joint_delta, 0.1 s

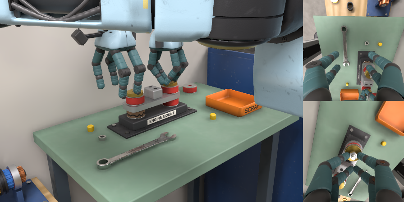R joints 105 20 -110 89 -76 76 40, 485 -46 110, 0 -1 -100, -91 -43 0, 14, tips 19 -15 130, 19 15 130, -19 6 130, -19 -6 130. L joints 94 47 -89 115 -86 92 68, 423 149 148, 1 0 -100, 100 1 1, 66, tips 19 41 131, 19 -41 131, -19 -41 131, -19 41 131. Torso joints 702. Base. Camera -119 495 346, 73 -59 -35, -64 -77 -4

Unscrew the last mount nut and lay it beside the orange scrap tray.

R493526513531488507175486t500505499i500494498m500494497r500507497 L501500500500501501500499t500500500i500500500m500500500r500499500 B500500500
